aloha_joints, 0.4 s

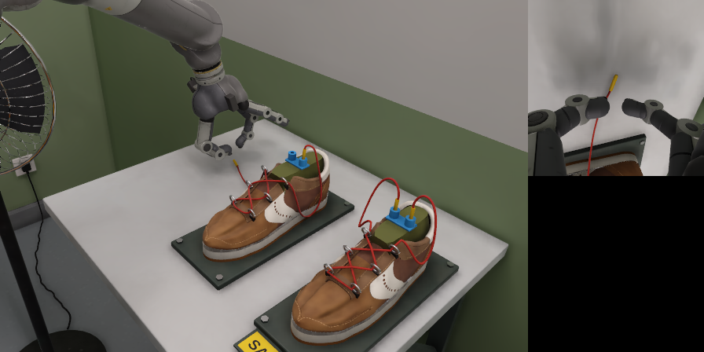R joints -9 50 -10 69 -20 58 14, 800 -9 46, 20 -18 -96, 89 -38 26, 14, tips 0 -20 158, 30 125 157, 0 17 161, -30 124 157. Torso joints 684. Camera 36 -491 551, 74 40 -54, 48 -87 3
[-0.163, 0.878, -0.182, 1.206, -0.341, 1.017, 0.240, 0.09, 0.000, -0.020, 0.158, 0.030, 0.125, 0.157, 0.000, 0.017, 0.161, -0.030, 0.124, 0.157, 0.684]

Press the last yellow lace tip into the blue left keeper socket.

[-0.075, 1.046, -0.169, 0.914, -0.270, 1.356, 0.283, 0.09, 0.000, -0.021, 0.158, 0.030, 0.125, 0.157, 0.000, 0.017, 0.161, -0.030, 0.124, 0.157, 0.684]
